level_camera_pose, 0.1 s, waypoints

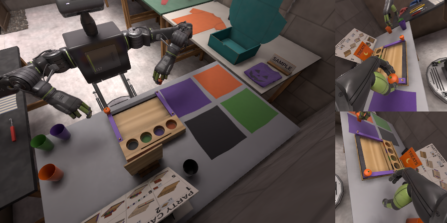R -380 572 372, 0 100 0, 97 0 -24, 56, tips 15 11 124, 23 82 125, 6 82 125, -10 40 66, -21 39 59. L -37 586 608, -13 99 -1, 55 8 83, 25, tips 15 -26 124, 23 -65 126, 6 -67 125, -10 -43 56, -22 -41 51. Base. Camera 725, 1 83 56, 100 -1 0
R405643343500600500597500476056t500500500i500500500m500500500r500500500l500500500 L491646402487599499555508583025t500500500i500500500m500500500r500500500l500500500 B500500500

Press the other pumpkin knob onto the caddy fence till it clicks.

Rr500501499 L491646402486599499555508583011t502480495i500509497m500509497 B502476521
